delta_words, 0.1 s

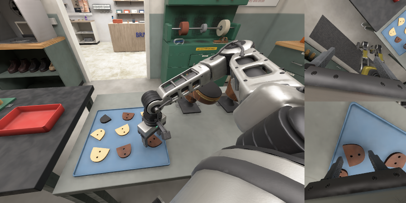R 0 436 270, 0 100 0, -72 0 -70, 71. L -423 48 -67, 0 100 0, 79 0 61, 110. Base. Head -38 40. Camera 1246, 0 64 77, 100 0 0

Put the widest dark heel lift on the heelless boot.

R down 10 tipaway 0 L right 0 B500500500 E500500
